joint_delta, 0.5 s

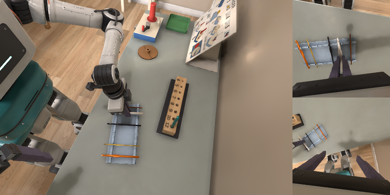R joints 118 67 -84 137 -60 97 -75, 280 -221 254, 4 9 -99, -52 -85 -10, 128. L joints 70 28 -78 110 -119 96 88, 450 84 58, 22 1 -98, -19 98 -3, 9. Torso joints 344. Base. Camera 542 -174 678, -4 49 -87, 98 20 7

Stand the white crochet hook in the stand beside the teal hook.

L502532613400635468495491 B500500500
